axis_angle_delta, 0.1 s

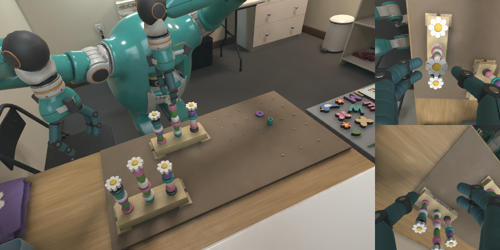R 401 -382 215, -1 1 -100, -54 84 1, 60, tips 0 -39 145, 12 38 147, -12 38 146. L 383 -108 220, 0 0 -100, 98 -22 0, 45, tips 0 30 146, 12 -31 148, -12 -32 148. Base. Camera 909 -345 581, -67 35 -65, 55 83 -12

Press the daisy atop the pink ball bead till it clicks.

right position: 0.0 0.0 0.0; gripper: 6.0; thumb: 0.0 0.0 0.0; index: 0.0 0.0 0.0; middle: 0.0 0.0 0.1
left position: 0.0 0.0 -0.4; gripper: 3.9; thumb: 0.0 -0.2 -0.1; index: 0.0 0.4 -0.1; middle: 0.0 0.4 -0.1
base: 0.0 0.0 0.0
